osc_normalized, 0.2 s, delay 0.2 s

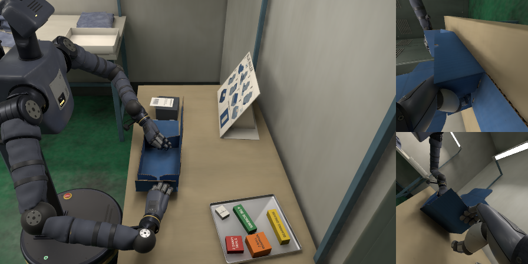R 508 -309 855, 26 68 -68, 1 71 71, 54, tips 15 12 125, 21 81 125, 4 81 125, -13 82 121, -28 83 109. L 514 37 811, 80 1 -60, -2 100 0, 7, tips 22 -42 123, 21 -55 121, 4 -74 125, -12 -87 122, -28 -89 109. Base. Camera 574 -1066 1780, 6 78 -63, 100 -4 4

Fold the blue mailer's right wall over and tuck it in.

[0.003, 0.198, 0.037, 0.053, -0.002, 0.000, -0.12, 0.000, 0.000, 0.000, 0.000, 0.000, 0.000, 0.000, 0.000, 0.000, 0.000, 0.000, 0.000, 0.000, 0.000, 0.000, 0.000, 0.000, 0.000, 0.000, 0.000, 0.000, 1.00, 0.000, 0.000, 0.000, 0.000, 0.000, 0.000, 0.000, 0.000, 0.000, 0.000, 0.000, 0.000, 0.000, 0.000, 0.000, 0.000, 0.000, 0.000]
